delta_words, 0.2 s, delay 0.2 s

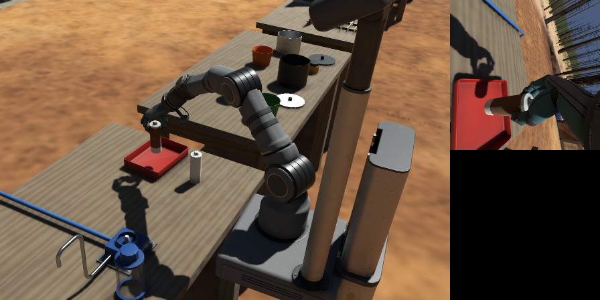R -181 846 1408, -3 94 34, -100 1 -10, 31, tips 12 16 105, 18 61 106, 4 60 105. Base. Camera 1003, 4 55 84, 100 -7 0

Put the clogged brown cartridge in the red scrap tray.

R right 2 down 19 away 34 cw 5 close 15t501515497i499489498m500496499 B500500500
